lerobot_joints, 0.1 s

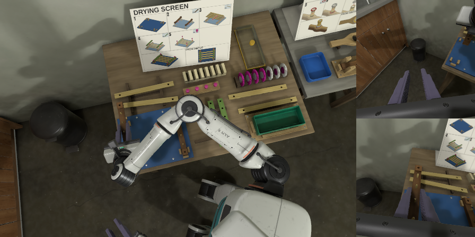R joints 99 23 -108 90 -123 105 125, 584 -256 928, 40 -66 -64, -86 -51 -1, 23. L joints 103 48 -98 137 -129 71 79, 475 95 974, 69 -25 -68, -34 -94 0, 31. Torso joints 303. Base. Camera 302 -119 1921, 8 -23 -97, -95 -31 -1
{"right_j1.pos": 98.6, "right_j2.pos": 22.6, "right_j3.pos": -107.9, "right_j4.pos": 90.1, "right_j5.pos": -123.0, "right_j6.pos": 105.0, "right_j7.pos": 124.6, "right_grip.pos": 18, "left_j1.pos": 102.8, "left_j2.pos": 47.7, "left_j3.pos": -97.7, "left_j4.pos": 136.8, "left_j5.pos": -128.7, "left_j6.pos": 70.9, "left_j7.pos": 78.7, "left_grip.pos": 24, "t1.pos": 303.2, "forward.pos": 0.0, "left.pos": 0.0, "turn_left.pos": 0.0}

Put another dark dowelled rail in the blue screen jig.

{"right_j1.pos": 99.4, "right_j2.pos": 16.3, "right_j3.pos": -113.4, "right_j4.pos": 89.1, "right_j5.pos": -118.0, "right_j6.pos": 102.2, "right_j7.pos": 130.9, "right_grip.pos": 0, "left_j1.pos": 102.6, "left_j2.pos": 47.6, "left_j3.pos": -97.8, "left_j4.pos": 136.7, "left_j5.pos": -129.1, "left_j6.pos": 70.8, "left_j7.pos": 78.8, "left_grip.pos": 24, "t1.pos": 305.3, "forward.pos": 0.3, "left.pos": -0.1, "turn_left.pos": 0.0}
